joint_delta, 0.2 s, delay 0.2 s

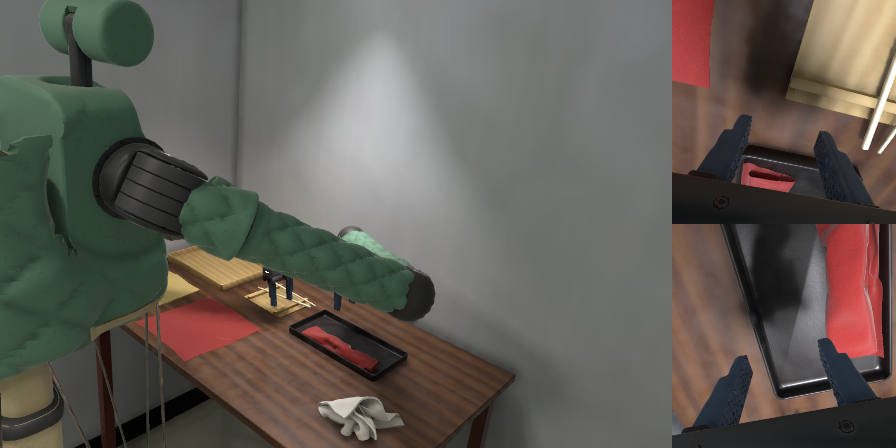R joints 62 33 -82 90 66 -82 -33, 794 -107 106, -1 0 -100, -100 -1 1, 60. L joints 41 33 -63 101 55 -86 -32, 701 75 73, 0 -14 -99, 100 1 0, 57. Torso joints 856. Base. Camera -443 -1088 957, 71 60 -35, 67 -74 9

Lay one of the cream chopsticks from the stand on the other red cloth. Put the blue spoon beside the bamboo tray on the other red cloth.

R500500500501499501501500 L499501501500501502499503 B500500500
